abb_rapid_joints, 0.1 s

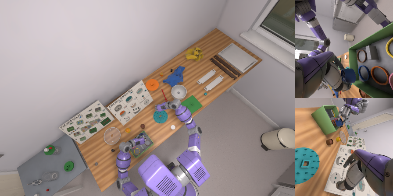R joints 53 45 -4 91 76 -79 -82, 569 -327 187, 58 -10 -81, 17 98 0, 32, tips 16 14 124, 15 79 126, 6 44 74, -10 40 66. L joints 58 22 -36 106 81 -79 -96, 454 -38 149, 49 -47 -74, 70 71 1, 26, tips 15 -18 124, 15 -73 125, 7 -44 64, -10 -42 56. Torso joints 480. Base. Camera 202 -55 1471, 36 -17 -92, -61 -79 -9
T_ROB_R: MoveAbsJ [53.1,45.1,-4.3,91.3,75.8,-79.4,-82.3], vmax, fine, tool0;
T_ROB_R: g_MoveTo 32.1;
T_ROB_R: Set_thumb [15.6,14.3,124.4];
T_ROB_R: Set_index [14.8,79.1,125.6];
T_ROB_R: Set_middle [6.2,43.7,73.8];
T_ROB_R: Set_ring [-9.9,40.2,66.0];
T_ROB_L: MoveAbsJ [58.3,22.4,-36.3,105.7,80.9,-79.4,-95.7], vmax, fine, tool0;
T_ROB_L: g_MoveTo 25.6;
T_ROB_L: Set_thumb [14.8,-18.0,124.4];
T_ROB_L: Set_index [14.9,-72.9,125.4];
T_ROB_L: Set_middle [6.7,-44.3,63.6];
T_ROB_L: Set_ring [-9.8,-42.2,55.9];
Set_torso [480.2];
Set_base [0.0,0.0,0.0];

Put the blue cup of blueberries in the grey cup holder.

T_ROB_R: Set_thumb [15.6,13.9,124.4];
T_ROB_R: Set_index [14.8,78.9,125.6];
T_ROB_R: Set_middle [6.2,43.7,73.9];
T_ROB_R: Set_ring [-9.9,40.3,65.8];
T_ROB_L: MoveAbsJ [57.6,22.3,-36.1,105.8,80.5,-79.2,-96.0], vmax, fine, tool0;
T_ROB_L: g_MoveTo 10.6;
T_ROB_L: Set_thumb [15.9,-35.7,121.2];
T_ROB_L: Set_index [16.9,-56.1,122.0];
T_ROB_L: Set_middle [6.7,-44.3,63.5];
T_ROB_L: Set_ring [-9.8,-41.8,56.6];
Set_base [-0.1,0.0,0.0];
